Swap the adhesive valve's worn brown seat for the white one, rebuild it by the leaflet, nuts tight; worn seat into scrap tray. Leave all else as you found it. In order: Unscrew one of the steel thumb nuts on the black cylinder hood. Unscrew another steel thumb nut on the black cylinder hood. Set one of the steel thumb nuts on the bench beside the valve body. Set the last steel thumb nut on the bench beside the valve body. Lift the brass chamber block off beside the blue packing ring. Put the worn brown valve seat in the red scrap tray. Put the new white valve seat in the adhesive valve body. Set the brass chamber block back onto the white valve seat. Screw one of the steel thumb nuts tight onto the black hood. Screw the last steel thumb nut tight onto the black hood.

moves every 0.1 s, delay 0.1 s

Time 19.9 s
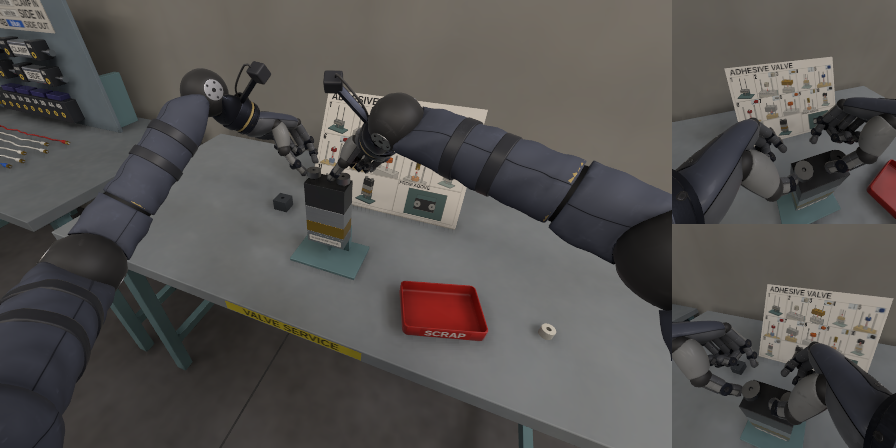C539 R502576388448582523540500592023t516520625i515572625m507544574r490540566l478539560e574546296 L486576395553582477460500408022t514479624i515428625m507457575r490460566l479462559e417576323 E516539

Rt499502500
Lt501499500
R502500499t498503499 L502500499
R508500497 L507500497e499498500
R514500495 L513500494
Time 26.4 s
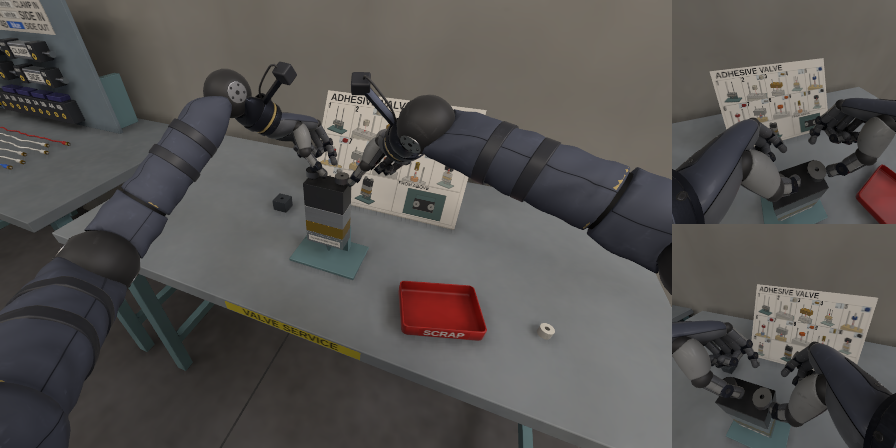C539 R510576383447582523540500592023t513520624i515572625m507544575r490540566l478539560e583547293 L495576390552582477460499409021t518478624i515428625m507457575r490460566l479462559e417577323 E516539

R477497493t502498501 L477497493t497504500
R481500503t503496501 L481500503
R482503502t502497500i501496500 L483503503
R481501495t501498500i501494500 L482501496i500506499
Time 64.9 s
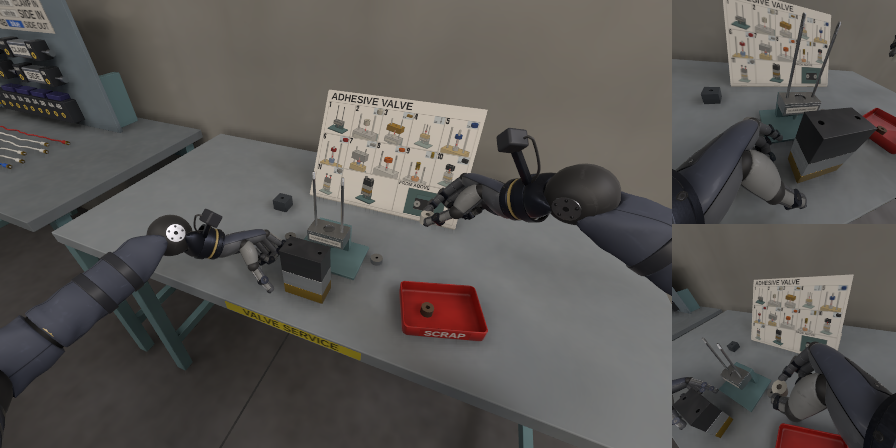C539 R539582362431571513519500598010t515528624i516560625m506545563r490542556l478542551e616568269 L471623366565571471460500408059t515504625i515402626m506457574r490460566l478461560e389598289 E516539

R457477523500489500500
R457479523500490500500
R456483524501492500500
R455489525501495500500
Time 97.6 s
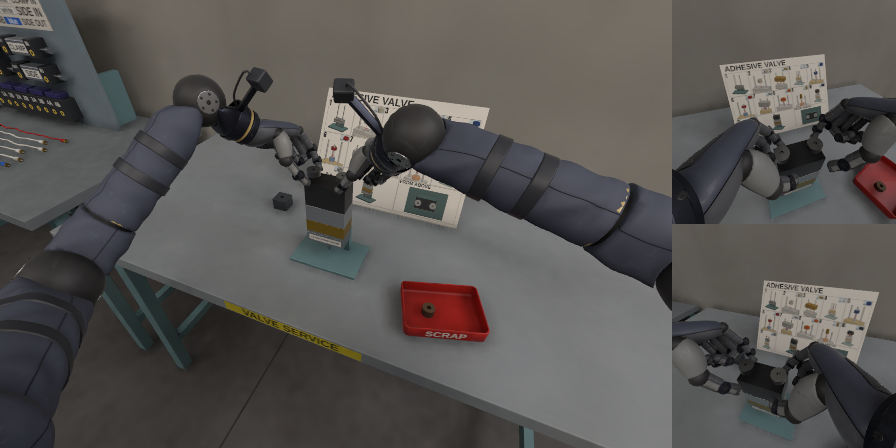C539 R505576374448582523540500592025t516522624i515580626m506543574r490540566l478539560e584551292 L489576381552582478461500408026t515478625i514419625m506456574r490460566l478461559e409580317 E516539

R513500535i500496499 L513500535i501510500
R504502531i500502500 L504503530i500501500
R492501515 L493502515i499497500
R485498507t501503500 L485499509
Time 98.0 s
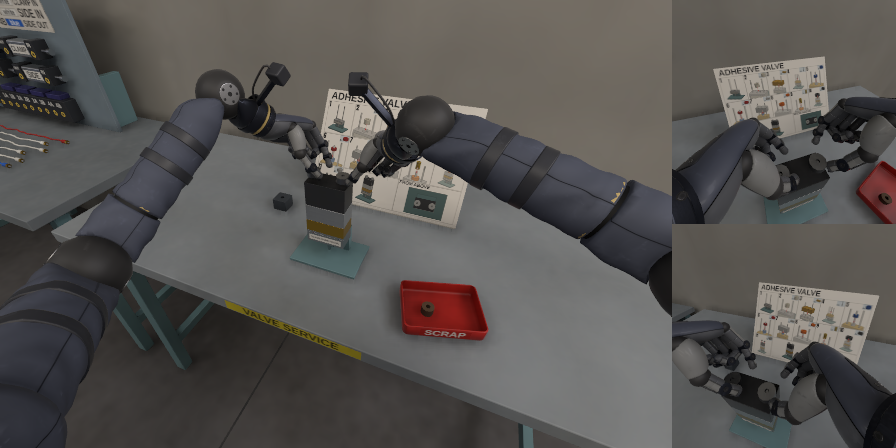C539 R509576383447582522540501592023t514518624i515570625m506543574r490540566l478539560e582551293 L493576390552582477460499408023t517482625i516432626m506456574r490460566l478461559e418577322 E516539

R483501512t504505500i500501500 L483500513t495494499
R486502518t508506500i500501500 L485501519
R487503513t511512500 L486501514t494488498e497493500
R485503488t509518499 L483502489t496482498e477502489
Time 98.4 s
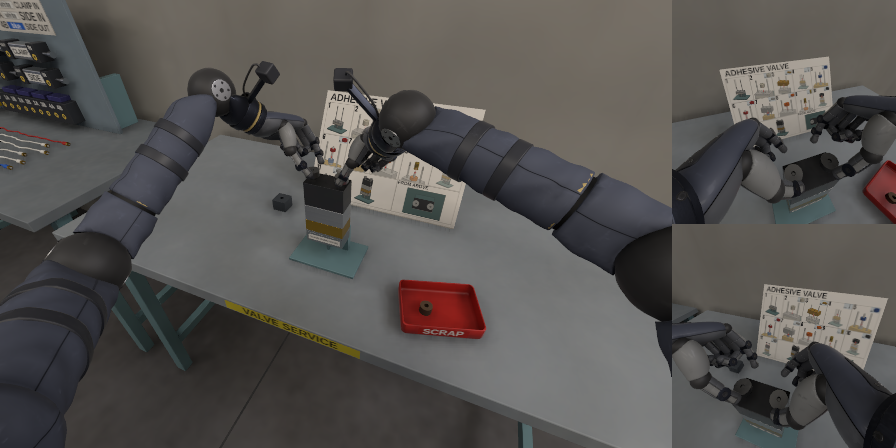C538 R504575388447582522539500592034t510509624i515572625m506543574r490540566l478539560e575551298 L488575395552582477460500408034t517491625i515428626m506456574r490460566l478461559e418576325 E516539

R487502467t504515499 L486501467
R498498469t499502500 L497498469t501500500
R510497483t497496500 L510497483t502503501
R516501492 L516501491t502504501
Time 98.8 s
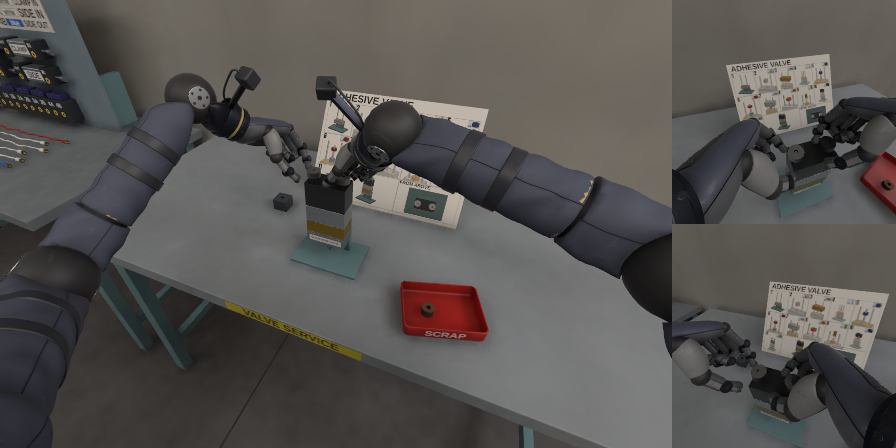C539 R500576379447582523540500592016t518527624i515573625m506543574r490540566l478539560e578550296 L484576386552582478461501408018t513475623i515427626m506456574r490460566l478461559e409578319 E516539

R517502491i499494499 L518501489
R512500489i499492499 Li502506499
Ri499489499 L506499491i502510499
R497498496i500489499 L499499495i502511499
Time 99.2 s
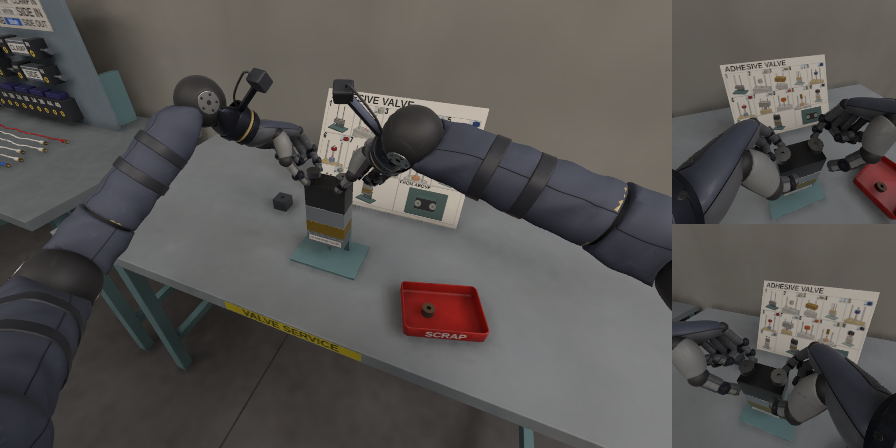C539 R505576376447582523540500592024t516522624i515579626m506543574r490540566l478539560e583551292 L488576383552582478461500408025t515478624i514420626m506456574r490460566l478461559e409579318 E516539

Ri501491499 Li501512499
R495500499i502491499 L496500500i501513499
R495499495 L497499496i500513498
R496499488i502492499 L498499489i500513498
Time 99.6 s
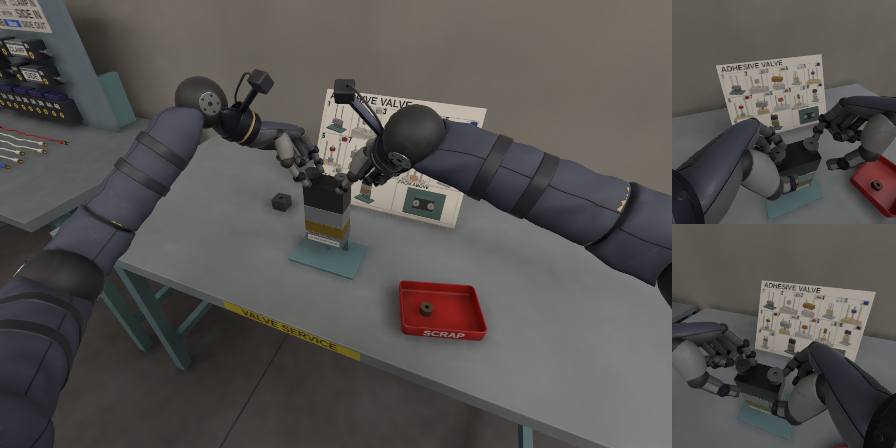C539 R505576376448582523541500591021t516522624i514573625m506543574r490540566l478539560e583550293 L488576382552582477460500408024t515479624i516424626m506456574r490460566l478461559e409579318 E516539

R501499496 L503499497
R511499521i502491499 L511500522i500513498
R512500535 L513500535i500506499
R503502526i500500501 L503502526i499500500
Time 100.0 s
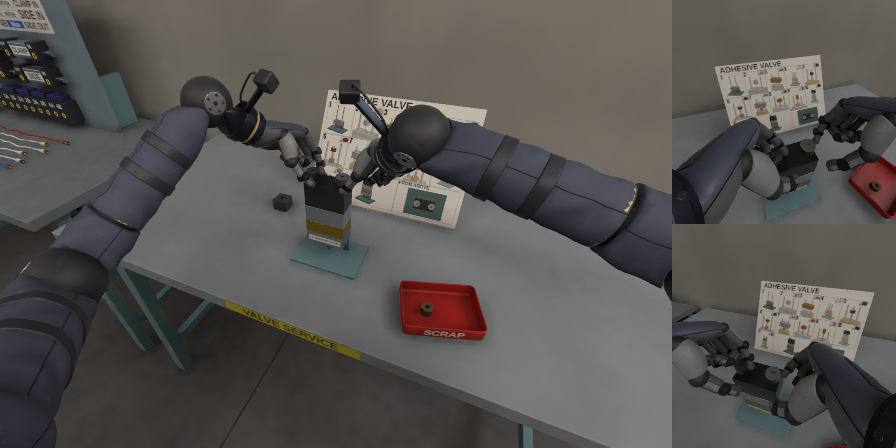C538 R508576378448582523540500592018t515522624i516567625m506543574r490540566l478539560e585551294 L492576385552582478460500408017t515479624i516436624m506456574r490460566l478461559e413579321 E516539

R491501512i499505501 L491501513i499493501
R485499509t502503500i499506500 L485499510i499491501
R484501514t504505501i499504500 L484500515t495493499
R487503519t508508501 L487502520t495490499i500496501
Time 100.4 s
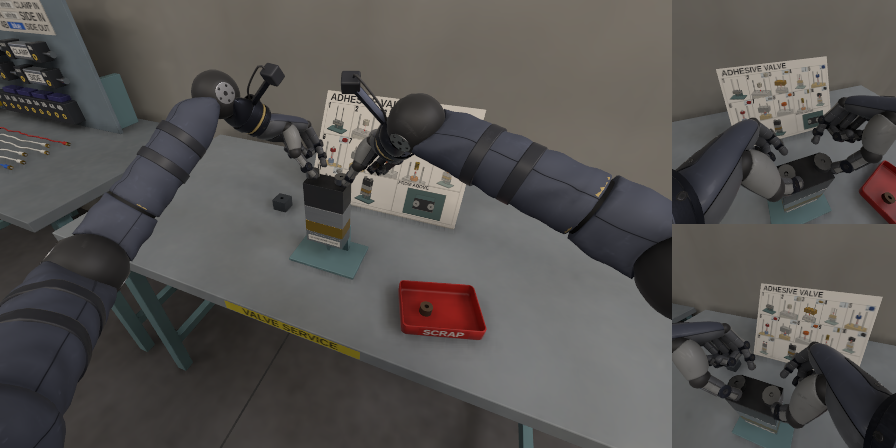C538 R506576386447582522540500592026t509515624i515570625m506543574r490540566l478539560e578551296 L490576393552582477460500408027t519486625i515432625m506456574r490460566l478461559e416577324 E516539

R489503509t509514500i500501500 L487502509t494484498
R486503482t506517499 L483502482t495480497
R488501466t502511499 L487500465t499488498
R500497472t499500500 L500497472t502501501
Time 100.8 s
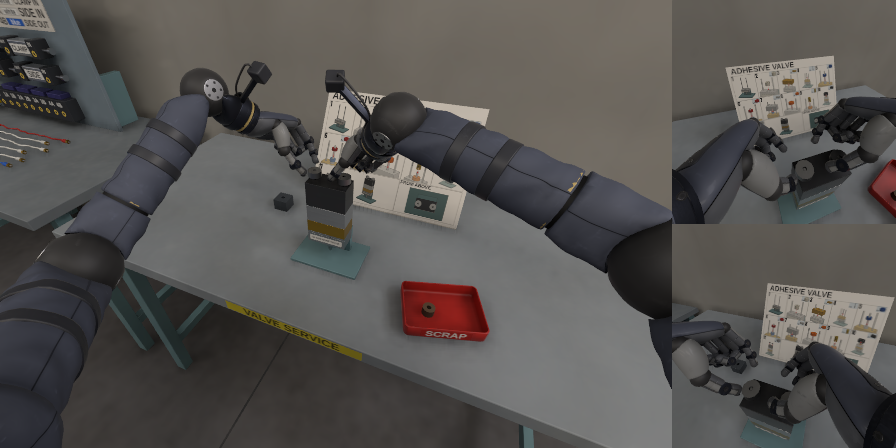C539 R501577384447582522540501592019t518523625i515572625m506543574r490540566l478539560e575550295 L485577392552582477460500408019t513476624i515427626m506456574r490460566l478461559e413577320 E516539

R511497486t497496500 L511497486t502505502
R516501492t497495500 L516501491
R518501487i498493499 L518500486t501503500i501505499
R515499480i498491499 L515498479
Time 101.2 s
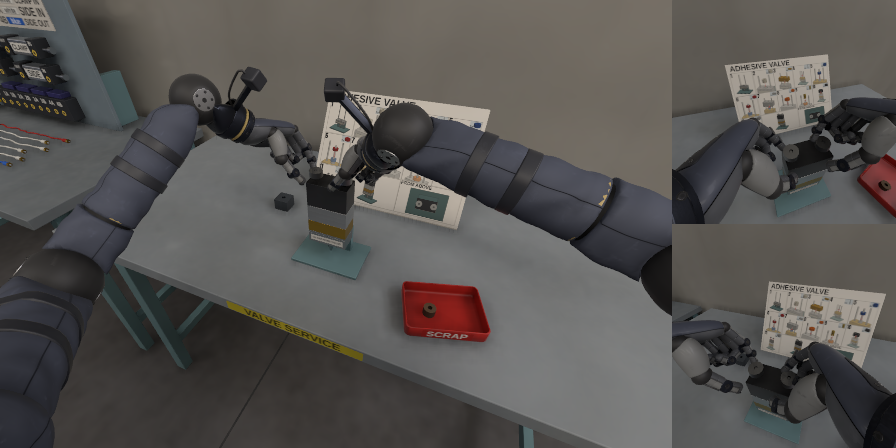C539 R503576377447582523539500592023t516523624i517579626m506543574r490540566l478539560e583550293 L486576384553582478461500408023t514477625i514423626m506456574r490460566l478461559e411579317 E516539

R514498490i498486499 L516498489i502511500
R516497518i501486499 L519499517i503517499
R512499536i501495499 L512500535
R499503528i501502500 L499503527i500501500
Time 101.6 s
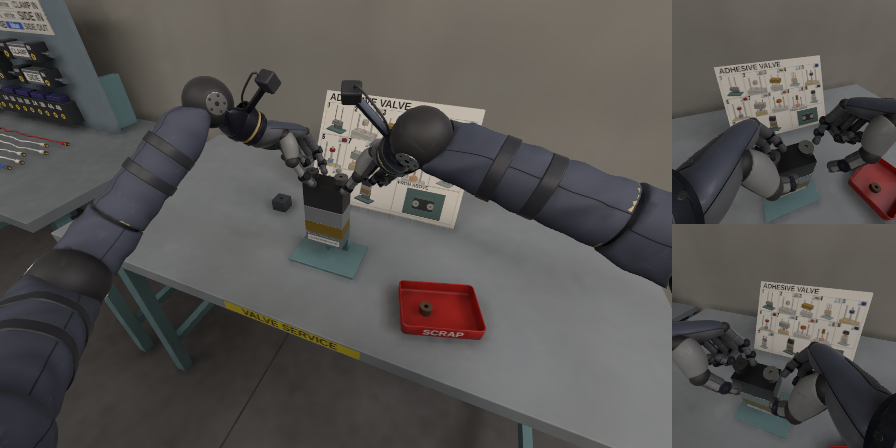C538 R508576378447582523540499592020t515522624i515569625m506543574r490540566l478539560e585550294 L492575386552582478461500408021t515479624i515429625m506456574r490460566l478461559e414579322 E516539

R488502513 L488501513i499496501
R483499507i500503501 L483499509
R482501513t506503500 L483500514t494495499
R484503518t510504501 L485503520t491493499
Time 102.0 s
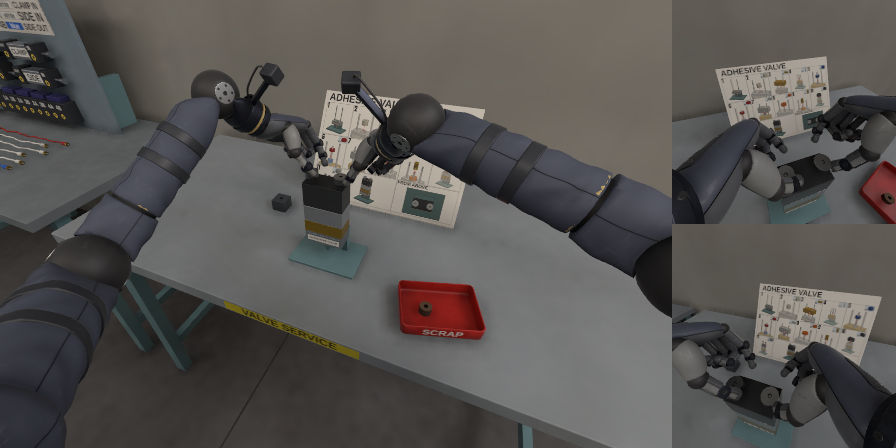C538 R507576386447582523540500592023t507519624i516571625m506543574r490540566l478539560e578550296 L490576393552582477460500408026t522483625i515428626m506456574r490460566l478461559e416577324 E516539

R481504508t517507502 L485506508t490493499
R474505483t523514502e500503500 L477505483t487488499e471506485
R473504470t527517501e508504498 L477505471t486487498
R491502478t512510499 L492505478
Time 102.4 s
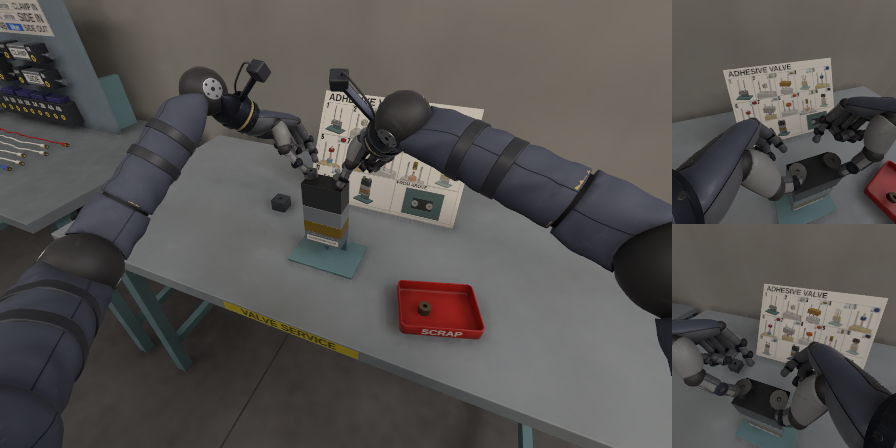C539 R501576385447582522539501592026t511516625i515572626m506543574r490540566l478539560e574550296 L484575392552582478461500408020t518477624i515428626m506456574r490460566l478461559e412577322 E516539

R512499487t497500500 L513499486t501502500
R522500489t492496501 L523498488t505505501
R521501487t493496500 L520500486t505505501
R517500482i497494498 L516500480
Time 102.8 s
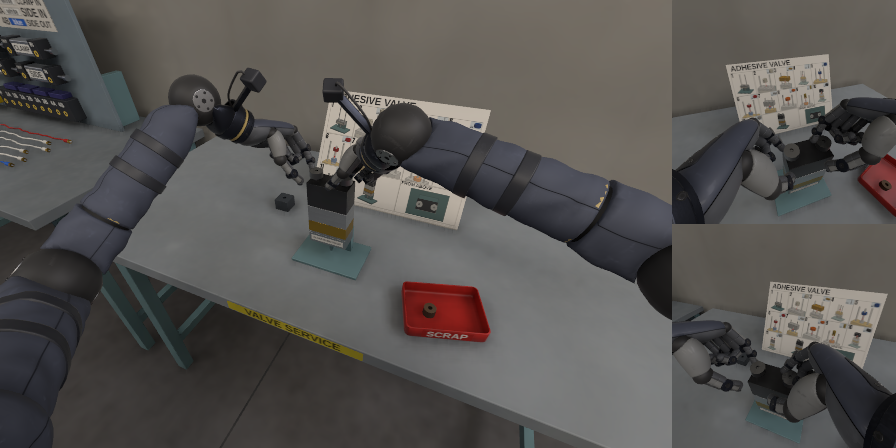C539 R502576377447582523539500592022t518524625i518578627m506543574r490540566l478539560e582551293 L486576385553582478462500408021t512476624i513423626m506456574r490460566l478461559e410579318 E516539

R519498490i496488498 L519499488500503500500i503510499
R521497515i498483498 L524497515i504516499
R514498533 L514499532i502511498
R496503527i500499500 L496503527499499500500i499501500
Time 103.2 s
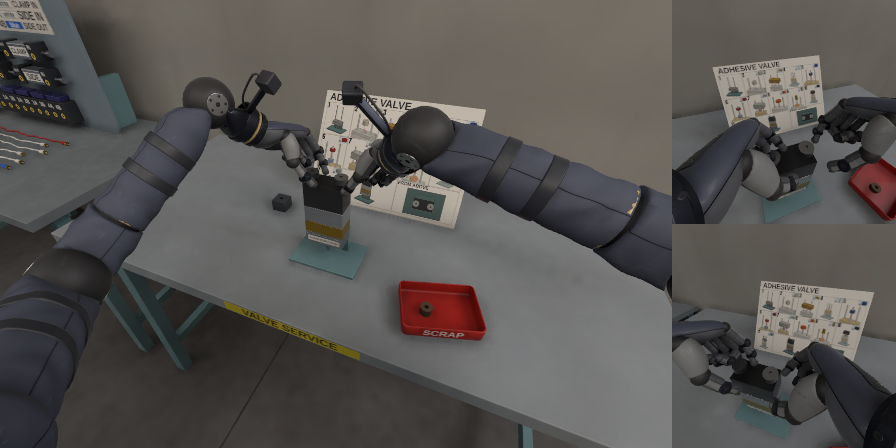C538 R509576378447582523540500592021t515522624i515571625m506543574r490540566l478539560e585551294 L492576386552582478460501408021t515479624i516428625m506456574r490460566l478461559e413579322 E516539

R484502514i501503501 L484503514i499497501
R482498508 L481499509
R483500503t507502501 L483499505t493495499
R486502492t512502502 L487502495t492493499
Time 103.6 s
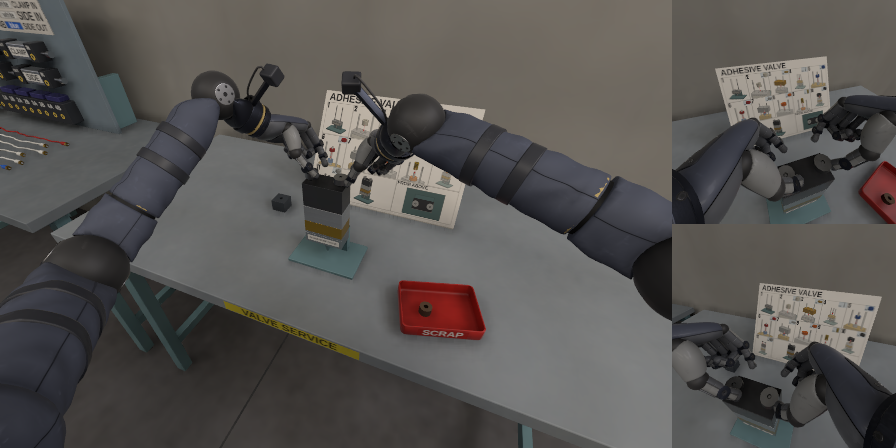C538 R507576386448582523540500592022t506520623i515572625m506543574r490540566l478539560e578551296 L490576393552582477460500408027t521484625i515428626m506456574r490460566l478461559e416577324 E516539

R488503486t516502502 L491504488t490492499
R490502490t517500502 L494503491t490493499
Rt505501500 L498500496t497497500
R503500498t497500500 L504499499t502501500
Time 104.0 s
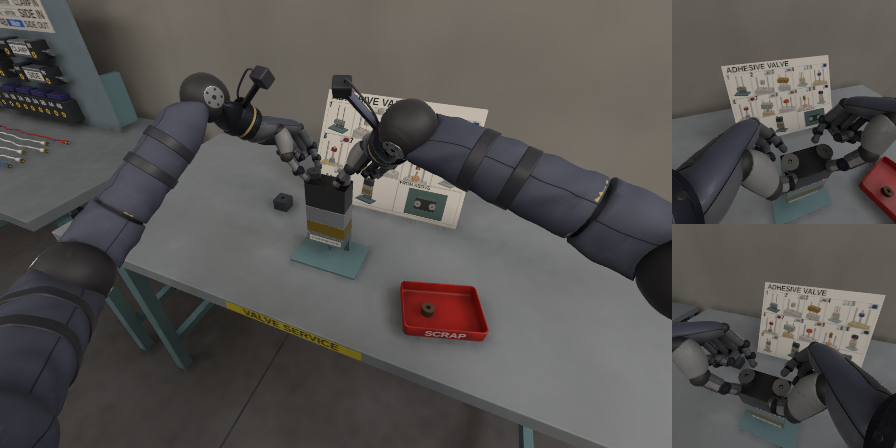C539 R504576381448582523540500592021t519522625i516572626m506543574r490540566l478539560e580551294 L488576389553582477461500408020t512477624i515428626m506456574r490460566l478461559e414578320 E516539

R504500499 L505500500t504503501
R503500500t496499500 L502500500500501500500t503503500
R500500500
hold
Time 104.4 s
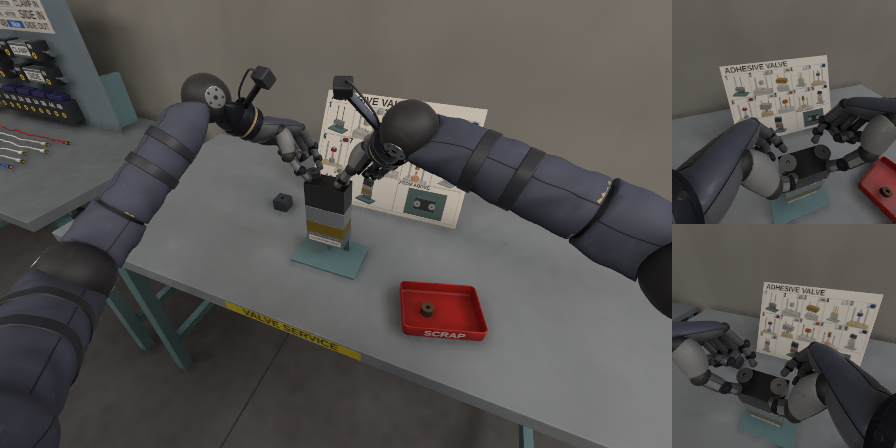C539 R505576381447582523540500592021t516522625i516572626m506543574r490540566l478539560e580551294 L488576388552582477460500408021t515478625i515428626m506456574r490460566l478461559e413578321 E516539

hold
R499500500t500505500i500496500 L499500500t500497500i500504500
R497500500500501500500t500506500i500495500 L499500500500501500500t500495500i500506500
R497500500500508500500t500507500i500495500 L500500501500508500500
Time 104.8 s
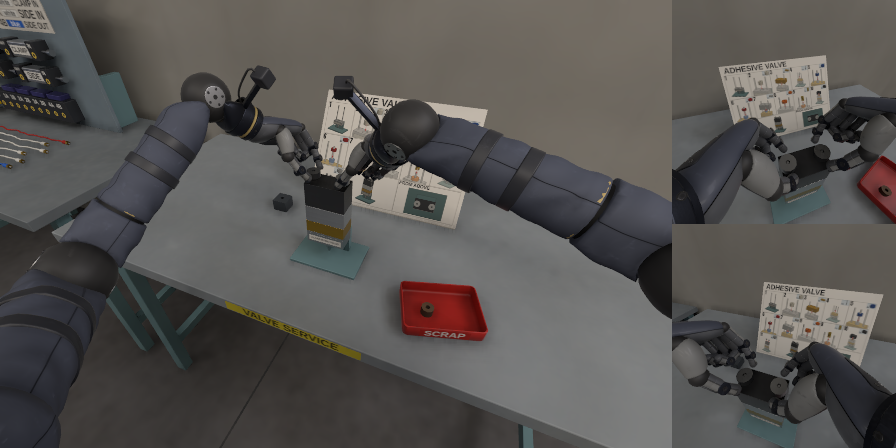C539 R505576381447582523540500592020t515522625i516571626m506543574r490540566l478539560e580551294 L488576388552582477460500408021t515478624i515428626m506456574r490460566l478461559e413578321 E516539

R498499499500516500500t500506500i500495500 L501500501500515500500t500496500i500506499
R499499498501518500500t500501500i500495500 L501500502500518500500t500496500i500506500
R500500498501517500500t500507498i500494498 L501500502500517500500t500501500i500502500
R500500499500511500500t502522493i502480493m500500498r500501498l501501498 L501500501500511500500t501487497i502514496m500500499r500500499l501500499
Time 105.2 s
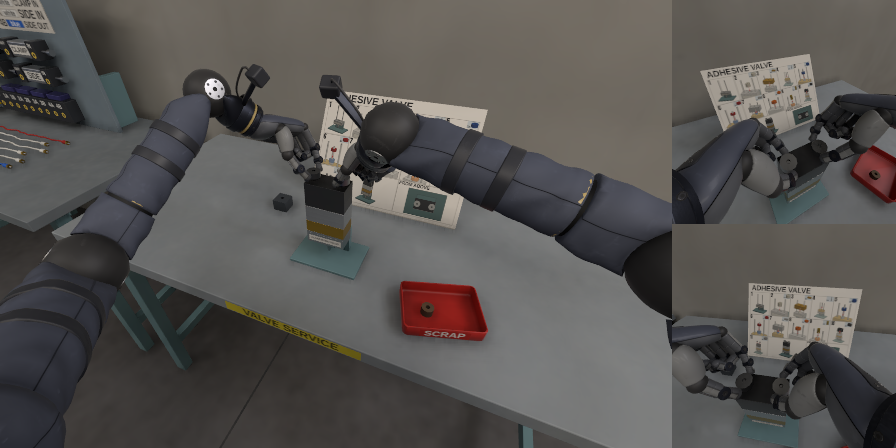C539 R504576381452582533556500583013t515527625i516567626m506543574r490540566l478539560e576549296 L488576389547582468444500417014t515474624i515434626m506456574r490460566l478461559e418576323 E516539

R500500499499505500500t504535485i505469486m500500497r500500497 L501500500500505500500t502473491i504526489m500500497r500500497l501500497
Rt504530488i505473489m500500497r500500497l501500497 Lt503463484i506534482
R501500500500501500500t503521493i503481493m500500497r500500497l501500497 Li507533483m500500497r500500497
Rt502517495i502484495m500500497r500500497 Lt504463484i507535483m500500497r500500497l500500498
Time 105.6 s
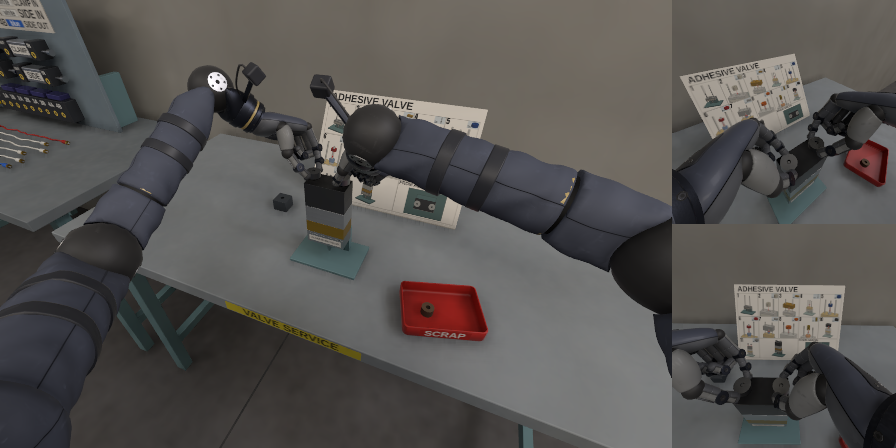C539 R504577381456582537565500576010t514530624i515565625m507543571r490540563l479540557e574548296 L489577389544582463435500424011t515472624i515437625m506456572r491460563l479461557e422574325 E516539

Rt503517495m500500497r500500497l500500498 Lm500500497l500500498
Rm500500497r500500497l500500498 Lm500500497r500500497l500499498
Lm500500497r499500497l500499498
Rm500500497r500501497l500501498
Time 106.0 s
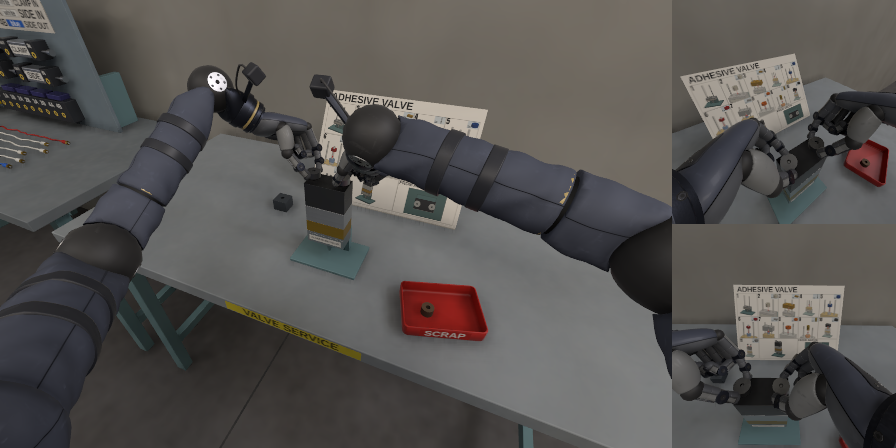C539 R504577381456582537565500576011t514529624i515565625m507544567r490540559l479540554e574548296 L488576389544582463435500424011t515472624i515437625m506456568r491460560l479460554e421574325 E516539

R501500500 Li507535482m500500497r500499498l500499498
Rt503520493i503482494m500500497l500501498
Rt503524492i504479493m500501498r499501499 Lm500500497r500499498l500499498
Rt504527490i505475491l500501499
Rt503524492i503479492m500501499r500501499l500501499
R500499500500504500500t503529489i502474489r500502499 L500500500500505500500m500499499r500498499
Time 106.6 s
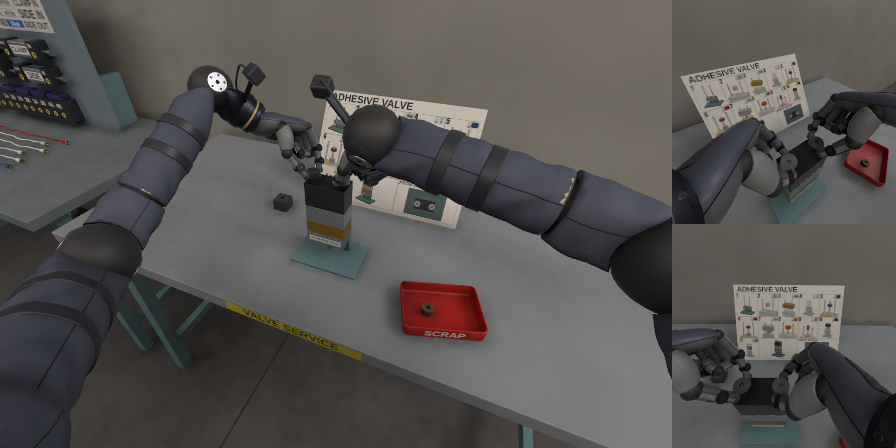C539 R504577381456582537565500576011t515529624i518565625m507544563r490542556l478541551e574548296 L488576389544582463435500424011t515472624i515437625m506456563r490459556l478458551e421574325 E516539

R499499499500512500500t504533487i502471487 L501500500500513500500
R499500499500518500500t504531487i504473488e479487503 L502500501500518500500
R499500498500520499500t506532487i505471488 L502499501500520501500
R500500498500518499500t508535484i506468485 L502499500500518501500
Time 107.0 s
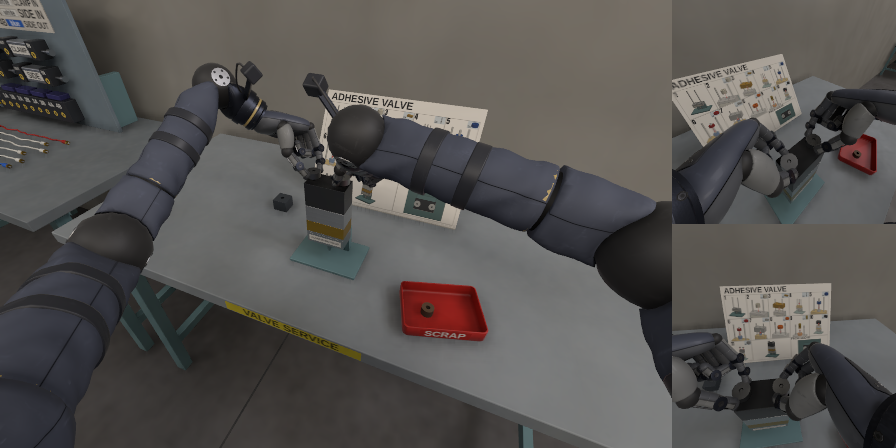C539 R504577381462582543576500565010t513529624i516564625m507545563r490543556l478542551e569546297 L489577389538582456424500435011t517472624i515437625m506455562r490457556l478458551e427570327 E516539

R500500499501514500500t508536484i503466483 L501499500500513500500t500464484
R501500500501509500500t509532487i503468485 L501499499500508500500
Rt510535484i505466483
L500499499500502501500
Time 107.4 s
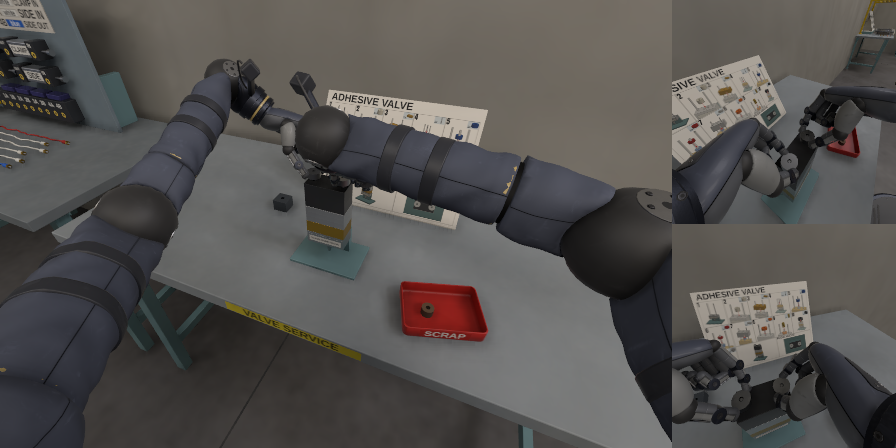C539 R504577381472581551587500549010t511530624i517565625m507545563r490543556l478542551e561544298 L489577389529582450413500451011t518472624i515437625m506455562r490457556l478458551e436562330 E516539

hold
Rt511536484
hold
Rt506519494i502481493 Lt499481494i503519493
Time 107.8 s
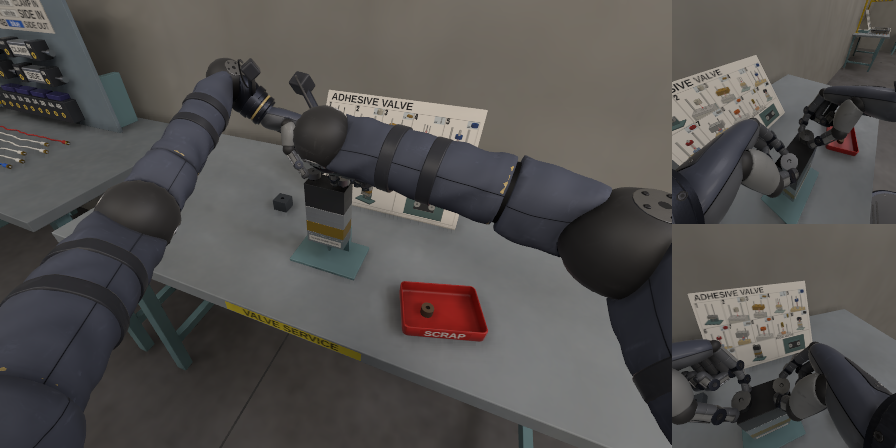C539 R504577381472581551588500548010t512530624i517565625m507545563r490543556l478542551e560544298 L489577389527582450412500452011t518472624i515437625m506455562r490457556l478458551e437561330 E516539

R502501500t499500500i500499500 L500500499t500501500i500501500
Rt500499500i500501500 Lt500501500i500499500
R501500500t500498500i500503500 L500499499t500503500i500498500
R501491499t500498500i500504500 L499490499t500503500i500497500
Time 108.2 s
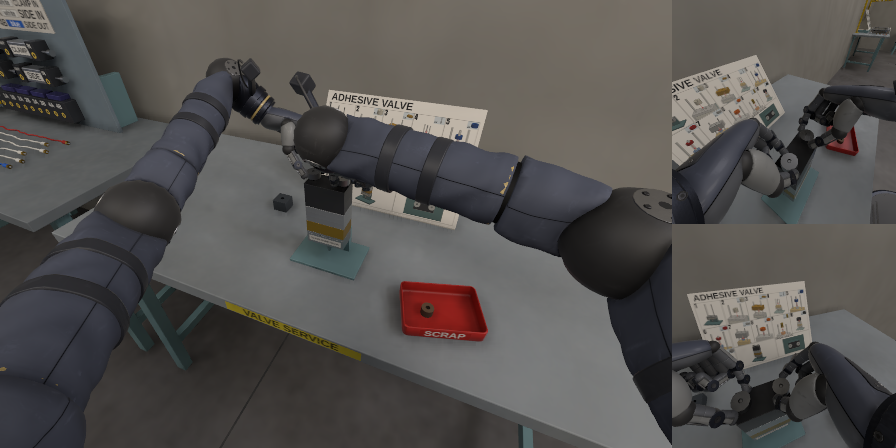C539 R504577381472581551588500548013t511527624i517566626m507545563r490543556l478542551e561544298 L489577389527582450412500452014t518474625i515435626m506455562r490457556l478458551e437561331 E516539

R503477497t501493500i500508500m500499503r500499502l500499501 L497476500t499507500i500493500m500500502r500501502l500501501
R511466491t502483500i499515500m500499506r500496504l501497503 L487466501t498514500i500483500m500501506r500502506l501503503
R522463481t503479500i499520500r500499505l500499504e525470491 L472464502t498519500i500479500r500501504l501502505
R527470478i499514500m500500506r500499503l500499503e532470488 L466470504i500485500m500500506r500503504
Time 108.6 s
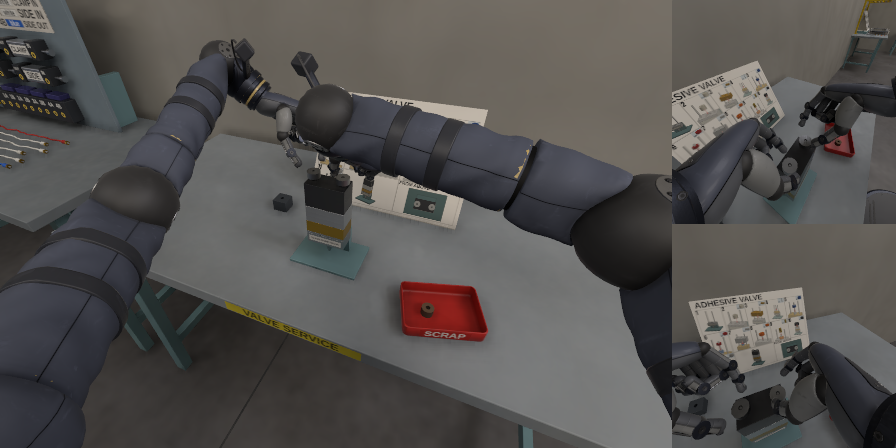C539 R506568379473582551588500548025t513519624i516575626m507544566r490541558l478540552e563539297 L486568389527582449412500452026t517481625i515426626m506455565r490458558l478460552e438554331 E516539

R524481480t501493500m499500506r500501505l501500505e528483490 L472481503m500500506r500501505l500500502
R520489484499500500500 L484492501l500500502e515465494
R519491486l501500504 L494498500m500501503r500499504e507485496
R516492488m500500501r500500502l500500502 Lt499500500l500500502
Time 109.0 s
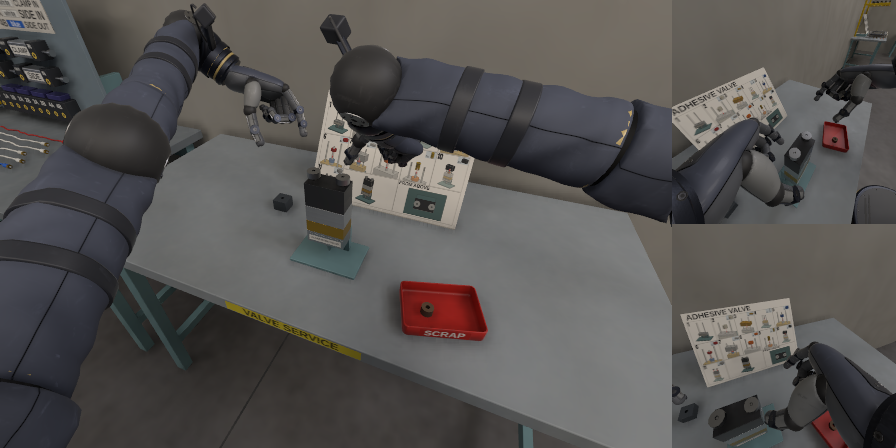C539 R516559371473581551588500548047t514504624i515589626m506544573r490541563l479539558e575531293 L474559391528582449412500452048t516496624i515411626m506456573r491460564l479461556e442536330 E516539

R508495493 Lm500500501l500500502
Rr500499501
Rr500499501 Ll500500502
hold
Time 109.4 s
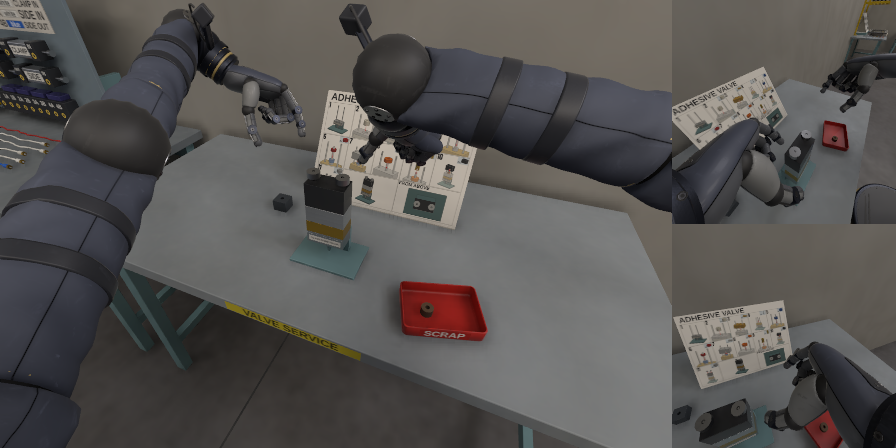C539 R521557368472582551588500548047t515504624i515589626m506544574r490541565l479539559e580529291 L474559391527582450412500452047t515496624i515411626m506457574r491460566l478461558e442536329 E516539

L500500500
hold
hold
hold
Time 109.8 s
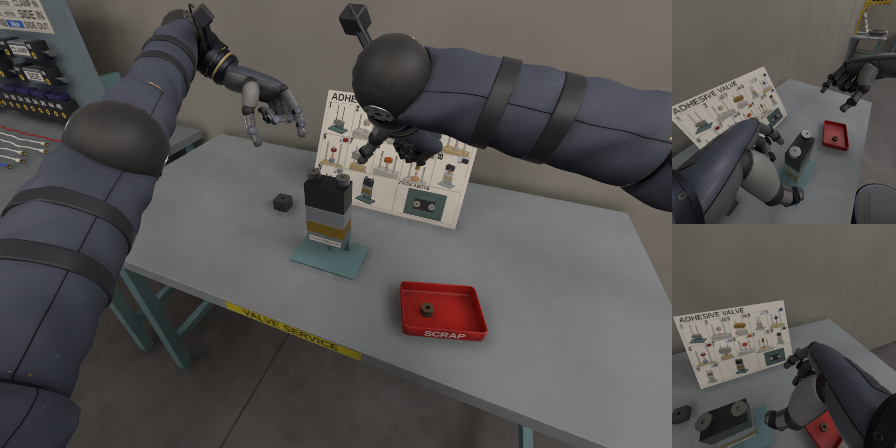C539 R521557368473582551588500548047t515504624i515589626m506544574r490540566l479539559e580529291 L474559391527582450412499452048t515496624i515411626m506456574r491460566l478461560e442536329 E516539

hold
hold
hold
hold
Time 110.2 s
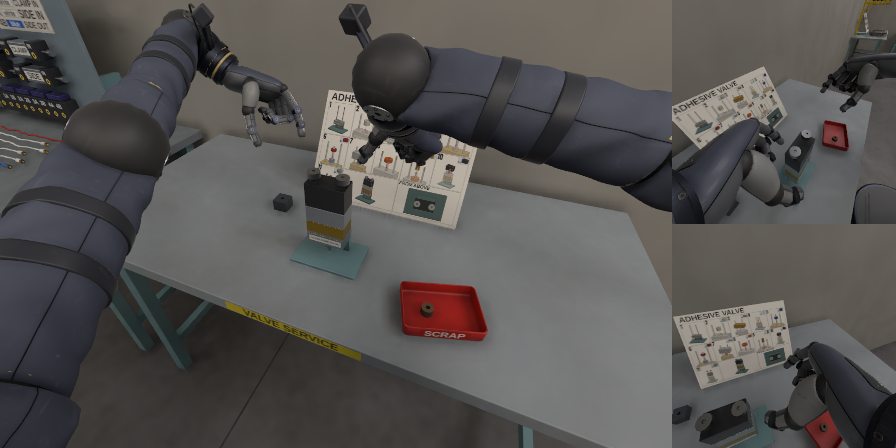C539 R521557368473582551588500548047t515504624i515589626m506544574r490540566l479539559e580529291 L474559391527582450412499452048t515496624i515411626m506456574r491460566l478461560e442536329 E516539

done
